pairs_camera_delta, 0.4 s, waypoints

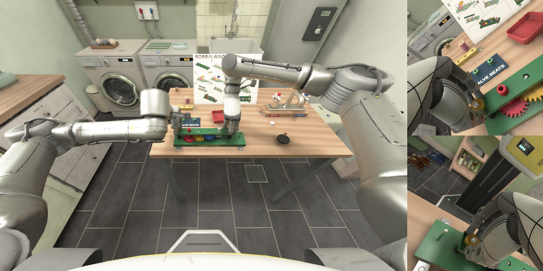R 123 -32 602, 0 67 74, -9 74 -66, 18, tips 16 33 134, 26 66 135, 6 67 135, -11 44 69. L -115 -30 601, 0 66 75, -2 75 -66, 18, tips 16 -33 134, 25 -66 135, 7 -68 135, -11 -43 69. Base. Head 0 48. Camera 511, 0 -67 -75

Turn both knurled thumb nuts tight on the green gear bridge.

R: position x=+1 y=+0 z=+0 rotation rx=+0.2 ry=+19.0 rz=+21.6 grip=-16 thumb thumb_x=+3 thumb_y=+30 thumb_z=-11 index index_x=-3 index_y=-16 index_z=-6 middle middle_x=-1 middle_y=-13 middle_z=-6 ring ring_x=+0 ring_y=+0 ring_z=-5 | L: position x=-1 y=+1 z=-1 rotation rx=-0.1 ry=+20.2 rz=+22.6 grip=-16 thumb thumb_x=+2 thumb_y=-22 thumb_z=-8 index index_x=-1 index_y=+10 index_z=-3 middle middle_x=+0 middle_y=+12 middle_z=-4 ring ring_x=+0 ring_y=+0 ring_z=-4 | base forward=+0 left=+0 turn_left=+0.0 | head pan=-0.1 tilt=+0.0
